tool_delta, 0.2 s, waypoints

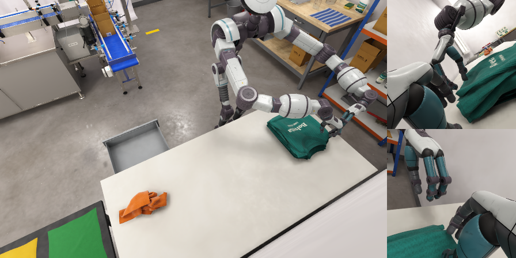R 824 1180 802, -1 100 0, 94 1 -33, 30, tips 21 33 153, 30 83 154, 6 83 155. L 953 1198 876, -44 81 -39, 61 59 54, 44, tips 21 -26 153, 30 -90 155, 6 -90 155. Base. Camera 2094, -4 81 59, 100 5 0

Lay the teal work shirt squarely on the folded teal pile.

R504493512500500500499t500500500i500500500m500501500 L500500500500500500499t500500500i500500500m500501500 B500500500
